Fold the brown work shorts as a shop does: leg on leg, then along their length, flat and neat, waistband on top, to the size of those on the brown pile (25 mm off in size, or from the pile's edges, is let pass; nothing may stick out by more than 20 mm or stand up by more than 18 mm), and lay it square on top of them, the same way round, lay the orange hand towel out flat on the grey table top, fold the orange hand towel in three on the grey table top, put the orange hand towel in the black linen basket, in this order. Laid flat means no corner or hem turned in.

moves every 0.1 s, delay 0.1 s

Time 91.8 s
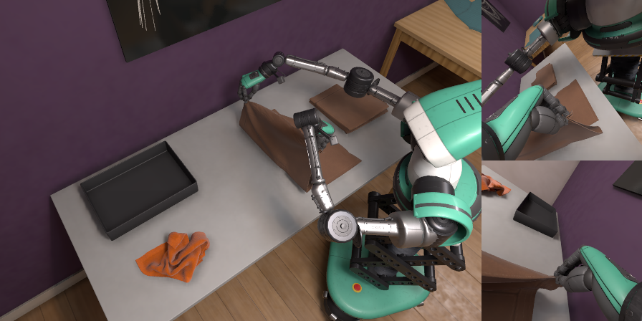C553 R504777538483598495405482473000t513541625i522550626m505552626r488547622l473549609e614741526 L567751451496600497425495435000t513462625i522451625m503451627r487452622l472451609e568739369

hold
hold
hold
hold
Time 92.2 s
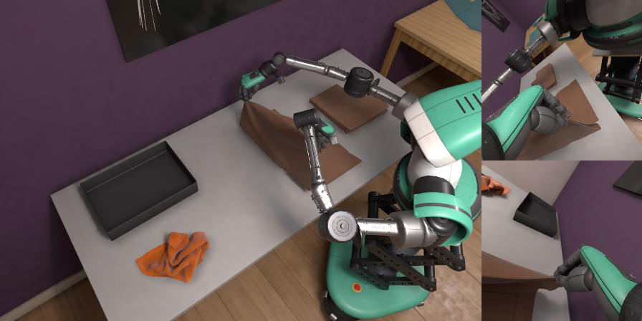C553 R504777538483598495405482473000t513541625i522550626m505552626r488547622l473549609e614741526 L567751451496600497425495435000t513462625i522451625m503451627r487452622l472451609e568739369

hold
hold
hold
hold
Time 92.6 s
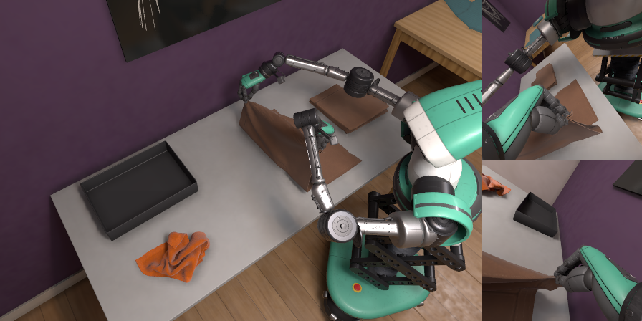C553 R504777538483598495405482473000t513541625i522550626m505552626r488547622l473549609e614741526 L567751451496600497425495435000t513462625i522451625m503451627r487452622l472451609e568739369

R503501502500500501500 L504504501
R505502503500499502500 L507508502
R507503505 L509510504
R507504505499499502500 L510509505
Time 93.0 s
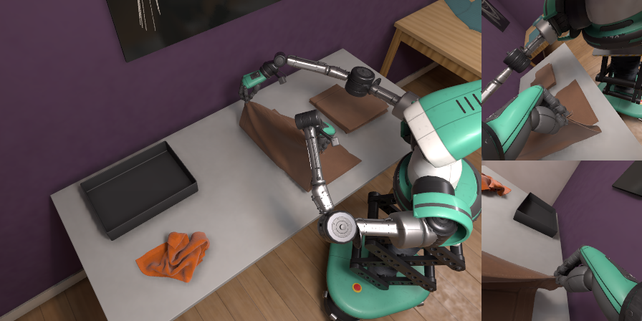C553 R505778539482598495406481472000t513541625i522550626m505552626r488547622l473549609e617742529 L570754452496600496425495435000t513462625i522451625m503451627r487452622l472451609e568741369

R507505505499499502500 L510509505
R507504505499499502500 L510509506
R507503505500499502500 L512508507
R508505506500499502500 L513507508
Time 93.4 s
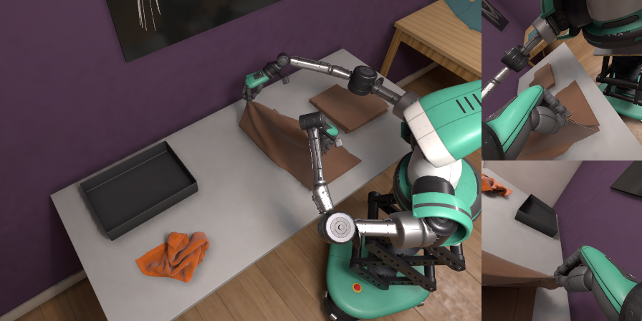C553 R507780540479598494407478472000t513541625i522550626m505552626r488547622l473549609e620744532 L573757454496600496425495435000t513462625i522451625m503451627r487452622l472451609e568742369

R508506505499499502500 L514506509
R508505505499499502500 L514507509
R508506506499499502500 L513508509e500501503
R507506505499499502500 L513509508e500501503
